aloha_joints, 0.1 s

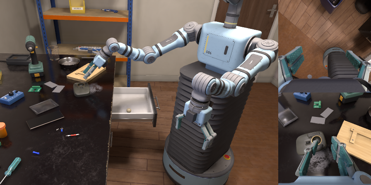R joints 53 24 62 0 -80 -158, 607 -482 830, 51 -40 -76, -61 -79 0, 41. L joints 68 0 47 0 -115 0, 552 212 819, 0 0 -100, 0 -100 0, 120. Torso joints 188. Camera 1112 505 1355, -59 -63 -51, -75 66 5
[1.193, -0.001, 0.812, -0.002, -2.003, 0.000, 1.00, 0.928, 0.427, 1.088, -0.005, -1.392, -2.750, 0.34, 0.188]

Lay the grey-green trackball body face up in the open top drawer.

[1.195, -0.001, 0.808, 0.000, -2.002, 0.000, 1.00, 0.933, 0.425, 1.072, -0.010, -1.359, -2.751, 0.34, 0.188]
